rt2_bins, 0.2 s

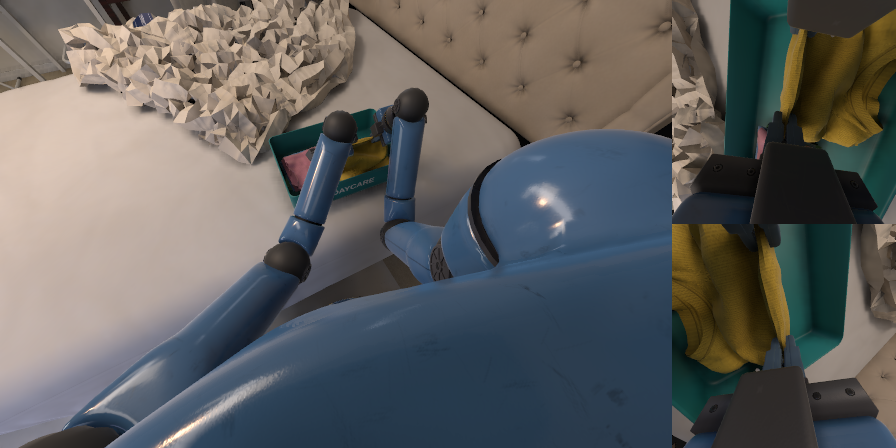R 568 -420 115, 55 -6 -83, 83 -5 55, 7. L 580 -297 115, 53 -30 -79, -82 6 -57, 7. Base. Camera 88 -30 630, 42 -21 -88, -45 -89 0

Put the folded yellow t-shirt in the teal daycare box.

0 129 128 127 128 128 128 238 129 127 127 128 128 128 237 128 128 128
